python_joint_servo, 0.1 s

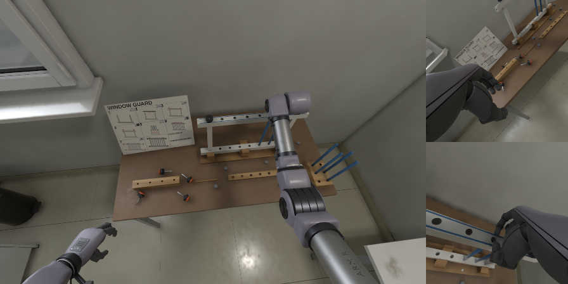R joints 44 4 59 -5 -67 14, 709 -327 342, 1 2 -100, 97 -25 0, 7, tips 15 30 109, 22 61 110, 5 44 68, -12 42 60, -27 38 55. L joints -45 47 133 18 -43 22, 289 345 263, 0 -1 -100, -97 26 0, 41, tips 15 -19 124, 23 -74 125, 5 -75 126, -11 -40 66, -27 -38 59. Torso joints 614. Base. Head -6 60. Camera 226 -7 990, 50 -6 -87, -11 -99 0
right.servo_j([0.762, 0.064, 1.036, -0.080, -1.161, 0.244])
right.gripper.move(0.007)
right.move_thumb(0.015, 0.030, 0.109)
right.move_index(0.022, 0.061, 0.110)
right.move_middle(0.005, 0.044, 0.068)
right.move_ring(-0.012, 0.042, 0.060)
right.move_little(-0.027, 0.038, 0.055)
left.servo_j([-0.794, 0.815, 2.320, 0.318, -0.756, 0.386])
left.gripper.move(0.041)
left.move_thumb(0.015, -0.019, 0.124)
left.move_index(0.023, -0.074, 0.125)
left.move_middle(0.005, -0.075, 0.126)
left.move_ring(-0.011, -0.040, 0.066)
left.move_little(-0.027, -0.038, 0.059)
torso.move(0.614)
base.move(0.000, 0.000, 0.000)
head.move(-0.111, 1.046)

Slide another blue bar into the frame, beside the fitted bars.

right.gripper.move(0.008)
right.move_thumb(0.015, 0.031, 0.108)
right.move_index(0.022, 0.062, 0.109)
right.move_middle(0.005, 0.044, 0.073)
right.move_ring(-0.012, 0.041, 0.065)
right.move_little(-0.027, 0.038, 0.058)
left.move_middle(0.005, -0.076, 0.126)
left.move_ring(-0.012, -0.040, 0.065)
